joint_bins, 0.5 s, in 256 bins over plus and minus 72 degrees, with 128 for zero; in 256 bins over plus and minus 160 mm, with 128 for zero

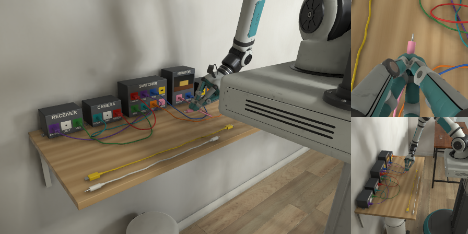R joints 30 46 114 58 55 -39, 498 -53 1006, 16 70 -69, 79 -51 -33, 2, tips 0 -8 150, 6 -3 151, 10 5 152, 2 7 150, -3 0 149. Torso joints 862. Base. Camera -161 588 1336, 71 -59 -38, -63 -77 1

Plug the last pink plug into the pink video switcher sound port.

129 122 137 154 113 146 128 128 128 128 128 128 128 128 128 128 128 128 128 128 128 128 128 128 128 128
